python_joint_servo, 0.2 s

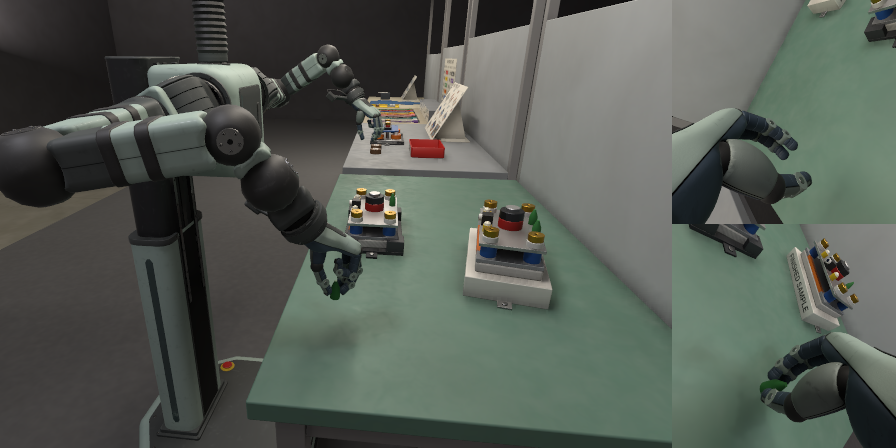R joints 117 104 70 121 64 -8 -104, 363 -386 928, 0 -1 -100, 82 57 -1, 8, tips 13 29 104, 20 49 104, 6 50 105, -8 35 48. L joints 138 100 73 125 83 -6 -81, 373 391 1017, 1 0 -100, -94 33 -1, 24, tips 13 -21 104, 20 -57 106, 5 -58 105, -8 -34 55. Torso joints 724. Base. Camera 429 -935 1248, -11 92 -37, 99 12 1
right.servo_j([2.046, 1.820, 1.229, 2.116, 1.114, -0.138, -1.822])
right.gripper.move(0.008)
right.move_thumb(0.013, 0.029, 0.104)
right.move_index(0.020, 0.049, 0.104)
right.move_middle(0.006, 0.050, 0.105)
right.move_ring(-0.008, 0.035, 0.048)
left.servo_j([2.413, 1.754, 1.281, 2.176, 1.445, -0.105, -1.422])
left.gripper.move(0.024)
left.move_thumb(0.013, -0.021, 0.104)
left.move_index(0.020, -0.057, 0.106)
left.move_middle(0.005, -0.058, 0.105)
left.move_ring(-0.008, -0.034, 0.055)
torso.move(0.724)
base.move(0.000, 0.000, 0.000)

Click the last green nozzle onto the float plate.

right.servo_j([2.062, 1.720, 1.205, 2.244, 1.065, -0.056, -1.612])
right.gripper.move(0.000)
right.move_thumb(0.013, 0.036, 0.102)
right.move_index(0.020, 0.046, 0.104)
right.move_middle(0.005, 0.045, 0.103)
right.move_ring(-0.008, 0.036, 0.048)
